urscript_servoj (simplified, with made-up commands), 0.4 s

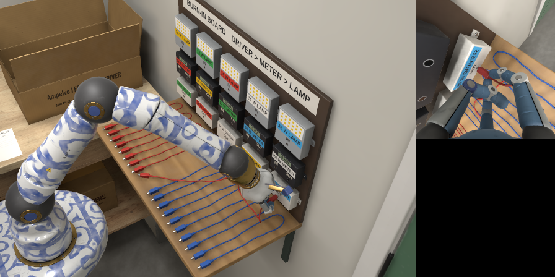R joints 16 30 -18 96 47 34 115, 612 -238 74, 54 -1 -84, -84 -1 -54, 21, tips 0 27 99, 11 10 145, -9 10 145. Torso joints 527. Base. Camera 26 -831 1053, 39 61 -68, 85 -53 2
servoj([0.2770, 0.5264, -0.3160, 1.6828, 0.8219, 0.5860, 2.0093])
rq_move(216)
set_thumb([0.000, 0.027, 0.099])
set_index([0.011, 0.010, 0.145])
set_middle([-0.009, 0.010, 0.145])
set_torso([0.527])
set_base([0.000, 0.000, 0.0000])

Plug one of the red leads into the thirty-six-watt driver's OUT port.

servoj([0.2781, 0.5366, -0.3065, 1.6748, 0.8339, 0.5764, 2.0020])
rq_move(244)
set_thumb([0.000, 0.027, 0.100])
set_index([-0.002, 0.001, 0.137])
set_middle([0.001, 0.000, 0.138])
set_base([0.000, 0.000, 0.0004])
